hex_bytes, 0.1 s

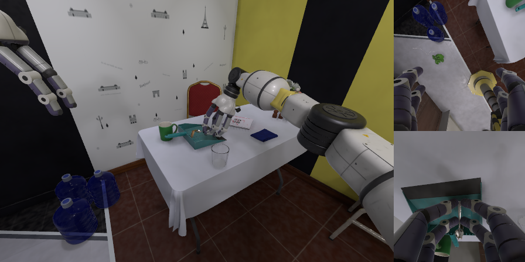R 80 437 816, -41 91 -4, 32 10 -94, 3, tips 30 -14 234, 29 15 234, -29 13 234, -29 -13 234. L -496 137 417, 0 100 0, 100 0 3, 202, tips 29 117 235, 29 -117 235, -29 -117 235, -29 117 235. Camera 483, 0 47 88, 100 0 0

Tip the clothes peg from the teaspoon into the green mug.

80780280C80683C7F6FFF800800800800800800800800800800800800800800800800800800000800800800800800800800800800800800800
